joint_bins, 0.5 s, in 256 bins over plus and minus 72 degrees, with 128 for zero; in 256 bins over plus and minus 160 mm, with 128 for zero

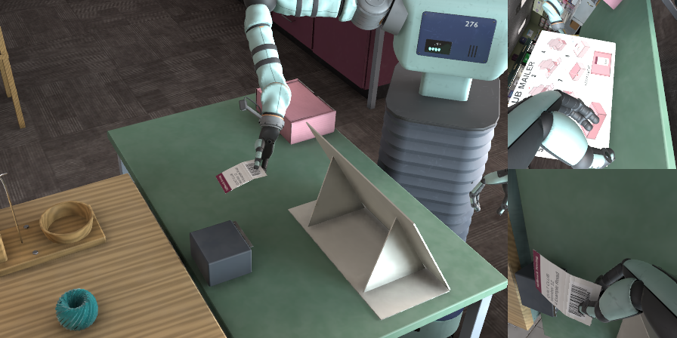R joints 61 92 -91 111 20 -27 -82, 516 -422 949, 99 7 -9, -9 -1 -100, 0, tips 13 35 105, 18 43 105, 3 43 105. L joints 46 45 -34 95 -120 81 102, 510 136 949, 24 -5 -97, 1 100 -4, 36, tips 13 -15 104, 18 -64 105, 3 -63 105. Torso joints 289. Base. Camera 1762 -42 1901, -77 -24 -59, -30 96 0

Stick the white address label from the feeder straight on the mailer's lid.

107 151 135 155 100 119 158 0 128 128 128 128 128 128 128 128 128 128 128 128 127 128 128 128 114 128 128 128 128 128 128 128 128 128 128 128 128 128
